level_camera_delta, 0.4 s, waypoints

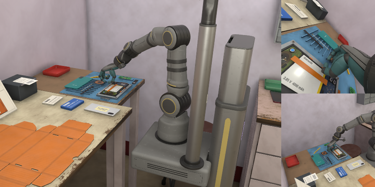R -148 556 1433, -9 100 -3, -93 -7 37, 4, tips 15 27 91, 15 52 92, 5 37 62. Base. Camera 581, 1 39 92, 100 -3 0

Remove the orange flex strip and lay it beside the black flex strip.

R547512508501499496500t500500500i500500500m500500500 B500500500
